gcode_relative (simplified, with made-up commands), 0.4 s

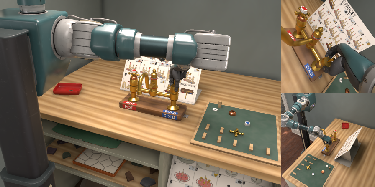R 464 -383 1003, -1 0 -100, 93 37 -1, 31, tips 14 24 124, 24 69 125, 7 70 125, -10 42 56, -22 42 51. Base. Camera -636 -498 1512, 87 22 -45, 25 -97 2

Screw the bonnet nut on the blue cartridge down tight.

G91 G1 X0.1 Y0.7 Z-1.2 A-0.3 B-0.1 C-29.1 S15.8
